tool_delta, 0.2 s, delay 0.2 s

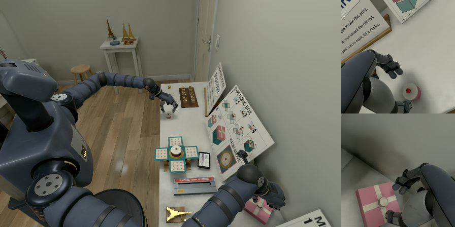R 321 669 287, 0 100 0, 100 0 2, 38, tips 15 20 125, 24 73 126, 6 73 125, -10 40 66, -21 39 60. L -41 695 873, 1 100 0, -100 1 -3, 48, tips 15 -15 125, 23 -78 125, 6 -79 125, -10 -41 66, -21 -40 60. Base. Camera 756, -2 64 77, 100 4 0

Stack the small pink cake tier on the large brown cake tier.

R500500500500500500499t500500500i500500500m500499499r500500500l500500500 L500501533499500499495t500496500i500504500m500504501l500500499 B500500500
